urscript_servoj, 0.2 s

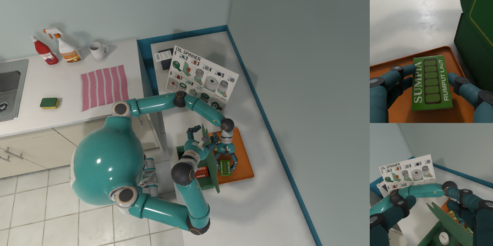R joints 118 56 -6 108 90 -98 129, 477 -79 389, 51 73 -46, 73 -65 -22, 48, tips 0 -33 146, 12 32 146, -12 32 147. L joints 119 33 -67 62 -60 67 -150, 582 -144 44, -15 -69 -71, -95 31 -10, 49, tips 0 33 145, 12 -32 147, -12 -35 147. Torso joints 322. Base. Camera 361 -421 1164, 5 46 -89, 98 -19 -4
servoj([2.0543, 0.9721, -0.1051, 1.8770, 1.5623, -1.7053, 2.2512]) # right
rq_move(158) # right
set_thumb([0.000, -0.033, 0.146]) # right
set_index([0.012, 0.032, 0.146]) # right
set_middle([-0.012, 0.032, 0.147]) # right
servoj([2.0686, 0.5674, -1.1686, 1.0832, -1.0454, 1.1696, -2.6256]) # left
rq_move(155) # left
set_thumb([0.000, 0.033, 0.145]) # left
set_index([0.012, -0.032, 0.147]) # left
set_middle([-0.012, -0.035, 0.147]) # left
set_torso([0.322])
set_base([0.000, 0.000, 0.0000])

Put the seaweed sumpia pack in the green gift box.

rq_move(157) # right
set_thumb([0.000, -0.034, 0.146]) # right
set_index([0.012, 0.032, 0.147]) # right
set_middle([-0.012, 0.033, 0.146]) # right
servoj([2.0866, 0.5602, -1.1399, 0.9697, -0.9781, 1.3648, -2.7543]) # left
rq_move(185) # left
set_thumb([0.000, 0.028, 0.144]) # left
set_index([0.012, -0.028, 0.146]) # left
set_middle([-0.012, -0.029, 0.146]) # left
